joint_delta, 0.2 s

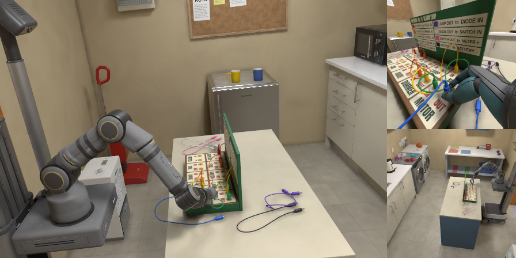R joints 7 47 -8 99 -95 -59 100, 523 73 63, -21 69 -69, 95 32 2, 3, tips 14 28 104, 13 49 106, 6 38 54. Torso joints 543. Base. Camera 495 -974 756, 1 93 -37, 99 -5 -9

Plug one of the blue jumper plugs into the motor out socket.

R502513503498507502487497t499513495i502487496m500500499 B500500500
